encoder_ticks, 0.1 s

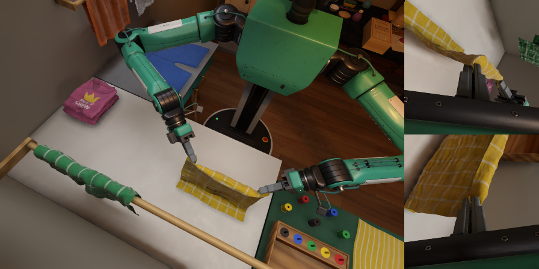R joints 69 56 -69 116 -99 43 -91, 609 -128 1007, 44 69 -57, 30 49 82, 2. L joints 76 57 -78 116 83 -39 91, 606 129 1005, 43 -69 -58, 32 -49 81, 2. Torso joints 597. Base. Camera 871 -35 1664, -48 -14 -87, -42 90 9
2837,2681,1262,3363,927,2538,1008,2,2917,2696,1163,3368,2992,1600,3085,2,597,0,0,2048

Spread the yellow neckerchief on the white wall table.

2809,2704,1245,3415,871,2528,1052,4,2902,2719,1133,3421,2929,1611,3139,4,597,0,0,2048
